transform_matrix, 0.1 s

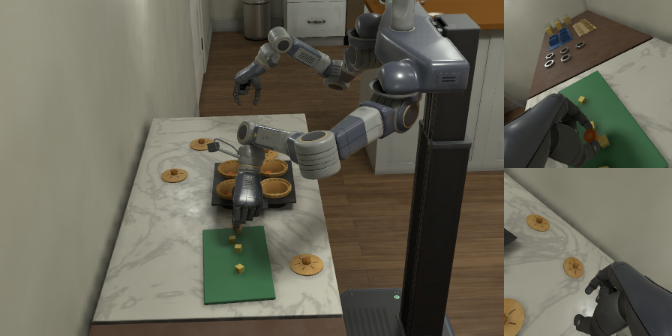R 463 -314 153, 0 -1 -100, 100 0 0, 21, tips 15 21 125, 16 72 125, 6 43 74, -10 40 66, -21 39 60. L 490 290 73, 23 1 -97, 8 -100 0, 8, tips 15 -31 124, 16 -63 126, 6 -44 68, -10 -40 60, -21 -40 54. Base. Camera 408 1669 1021, 2 -87 -49, -100 -1 -3
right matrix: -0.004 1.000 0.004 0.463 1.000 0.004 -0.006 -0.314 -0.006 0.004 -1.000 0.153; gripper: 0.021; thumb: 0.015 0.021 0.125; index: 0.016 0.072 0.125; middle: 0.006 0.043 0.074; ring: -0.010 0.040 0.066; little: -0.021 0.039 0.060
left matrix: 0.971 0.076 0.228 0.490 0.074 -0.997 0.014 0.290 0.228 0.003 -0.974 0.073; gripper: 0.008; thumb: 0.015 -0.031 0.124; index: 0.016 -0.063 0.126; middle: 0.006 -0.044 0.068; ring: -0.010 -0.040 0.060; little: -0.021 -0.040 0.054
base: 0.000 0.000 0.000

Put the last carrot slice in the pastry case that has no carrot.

right matrix: -0.004 1.000 0.003 0.463 1.000 0.004 -0.004 -0.314 -0.004 0.003 -1.000 0.153; index: 0.015 0.072 0.125; middle: 0.006 0.043 0.075; little: -0.021 0.040 0.060
left matrix: 0.971 -0.081 0.226 0.467 -0.079 -0.997 -0.021 0.247 0.227 0.003 -0.974 0.086; gripper: 0.000; thumb: 0.016 -0.039 0.122; index: 0.017 -0.055 0.123; middle: 0.006 -0.044 0.065; ring: -0.010 -0.041 0.058; little: -0.021 -0.041 0.052
